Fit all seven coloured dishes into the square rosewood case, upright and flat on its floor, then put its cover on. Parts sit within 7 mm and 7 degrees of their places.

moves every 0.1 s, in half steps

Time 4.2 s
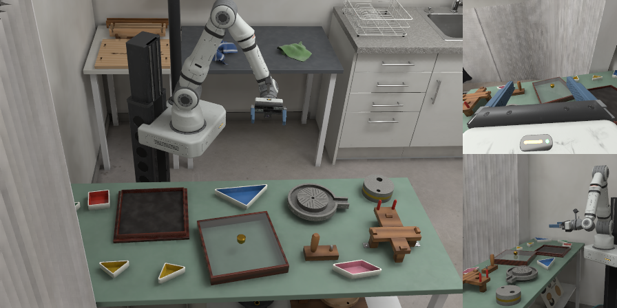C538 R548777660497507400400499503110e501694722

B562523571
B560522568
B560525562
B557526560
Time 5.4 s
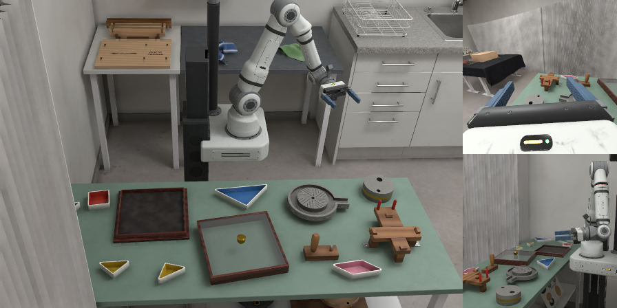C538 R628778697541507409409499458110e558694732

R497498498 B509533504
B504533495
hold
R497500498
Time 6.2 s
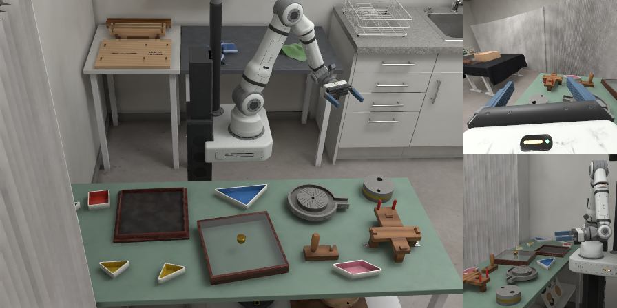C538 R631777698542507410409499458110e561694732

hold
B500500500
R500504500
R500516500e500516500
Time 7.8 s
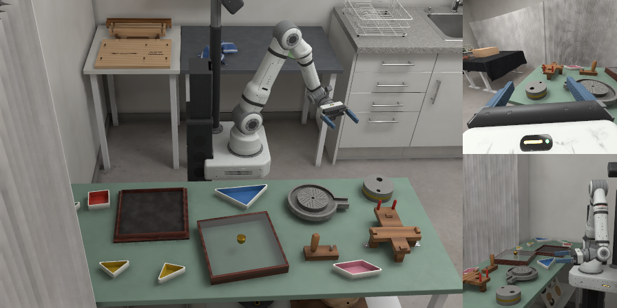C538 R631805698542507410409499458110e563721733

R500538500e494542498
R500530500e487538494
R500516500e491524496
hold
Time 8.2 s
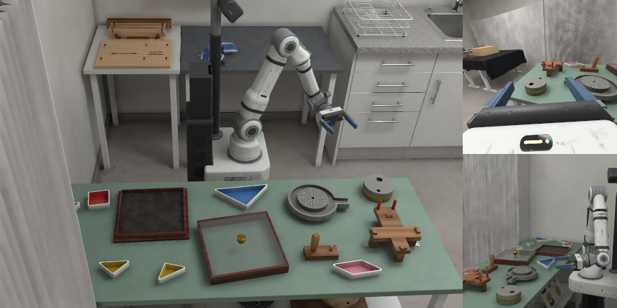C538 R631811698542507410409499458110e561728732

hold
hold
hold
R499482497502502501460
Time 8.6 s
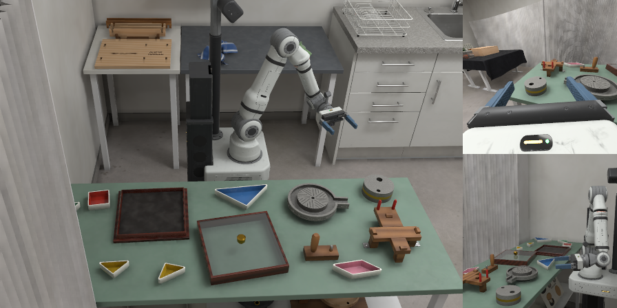C538 R631811698542507410409499458110e561728732

R499468487506508499460
R499470456517526497460
R500490422529544496460
R501520399539560493460
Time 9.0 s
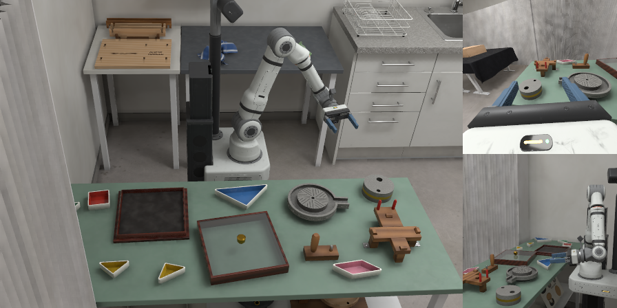C538 R631807690527517405404504473087e557726727

R497544394544566489460
R499560395546568483460
R499560395546568478460
R502558397545568473462
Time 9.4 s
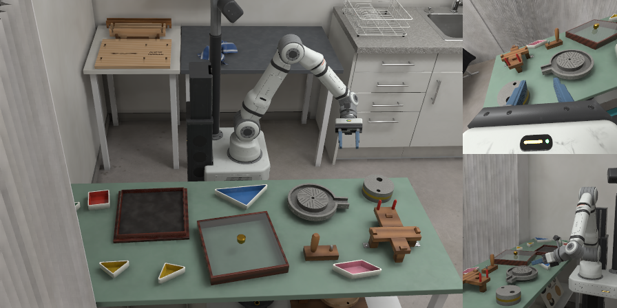C538 R631817669487546412404515522051e568730719

R505556400543566469500
R510552400541564465500
R514546398539560461500
R516538395534556458500
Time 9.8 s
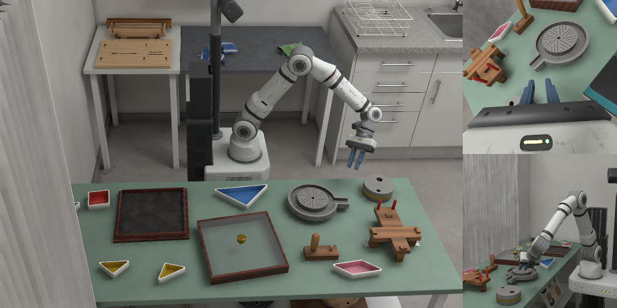C538 R633827649467574441429521567022e576735704

R516532395528554456500
R515524392523550455500
R515518389519548455500
R512510387513544453500
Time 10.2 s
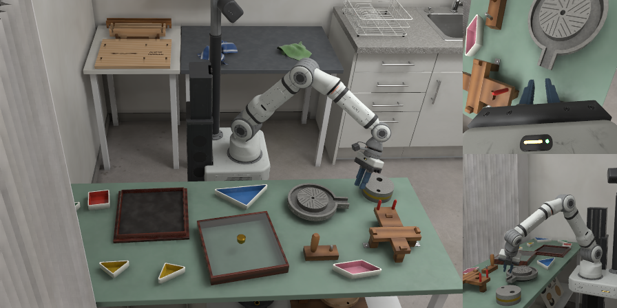C538 R637833628475591467465523591022e578740688

R508502385508540452500
R502496383505538453500
R498492382506538456500
R491490385507536461500
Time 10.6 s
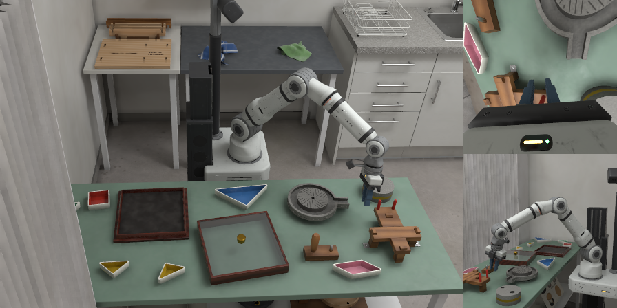C538 R638833607495597476496524597022e574744675

R486486386506534466500
R476482387504532469500
R470478388503532471500
R466476390501530470500
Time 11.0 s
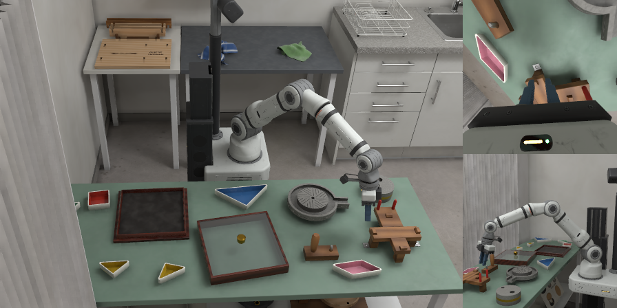C538 R635830584512597480524517596022e569749663

R463476390500530468500
R464486393500528468500
R468504401500524468500
R477532419501518474500
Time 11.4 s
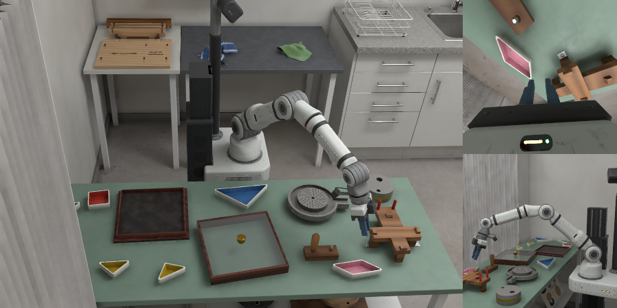C538 R629826562529593477545508589022e564755652

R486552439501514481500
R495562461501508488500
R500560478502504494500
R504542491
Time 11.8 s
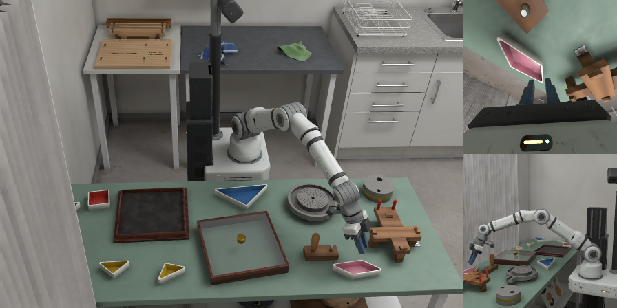C538 R627838551538589475554501584022e563762645

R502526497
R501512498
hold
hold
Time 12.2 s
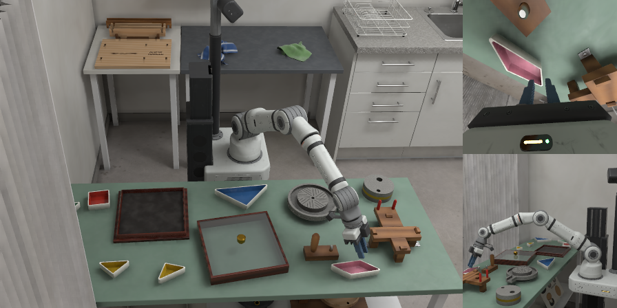C538 R627841550538589475554500584022e563764644

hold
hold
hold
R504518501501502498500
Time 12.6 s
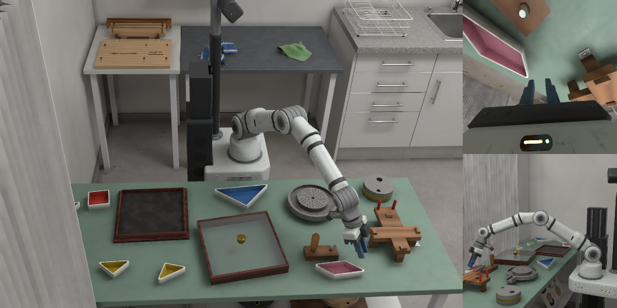C538 R627841550538589475554501584022e563764644

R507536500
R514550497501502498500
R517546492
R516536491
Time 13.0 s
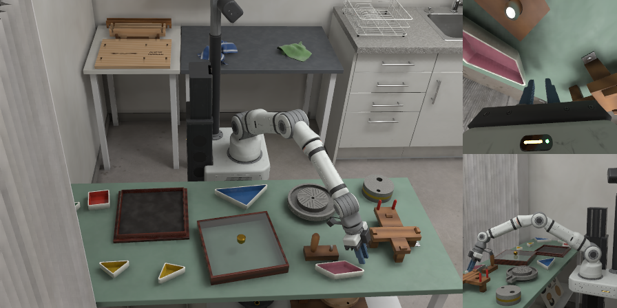C538 R629848550538589476555499584022e565768642

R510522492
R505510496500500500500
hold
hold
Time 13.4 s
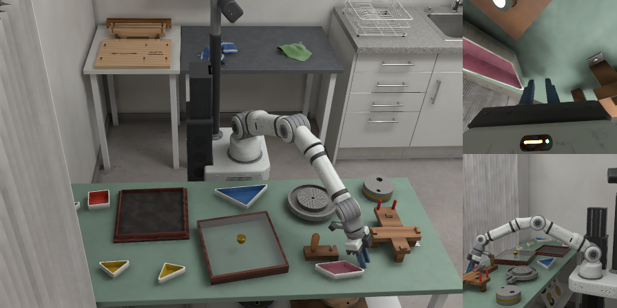C538 R631853548538589476555499584022e566771641

R500500500
hold
hold
R500484500
R498468499
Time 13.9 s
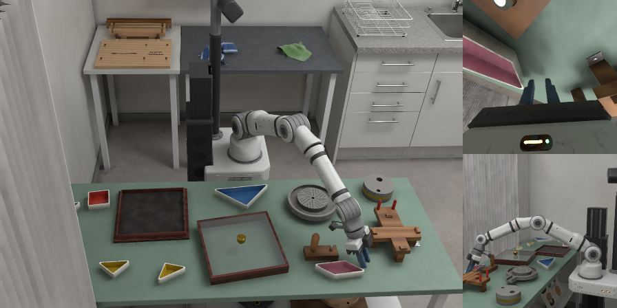C538 R631851548538589476555499584022e566771641

R493444500
R482436502
R455444506500502500500
R426468510
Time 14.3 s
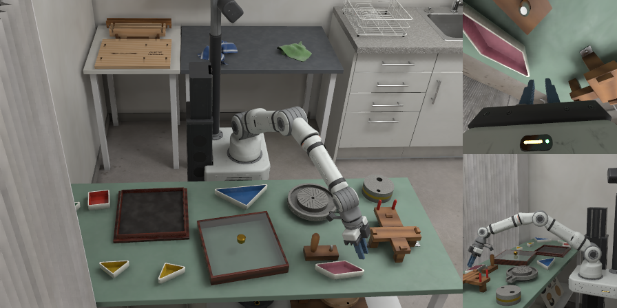C538 R625840549538589475555499583022e563765643

R416482513500502500500
R426490513500502500500
R454506507
R478522500
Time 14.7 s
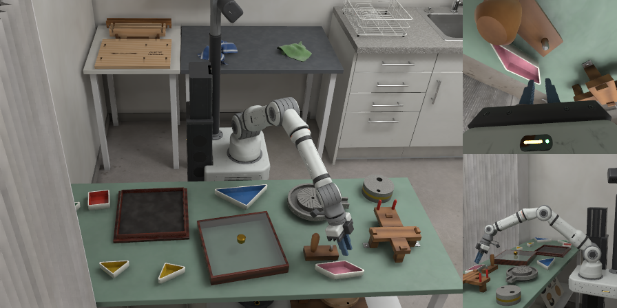C538 R612840551538589475556499583022e555757646

R498524496
R505518496
hold
R501504498
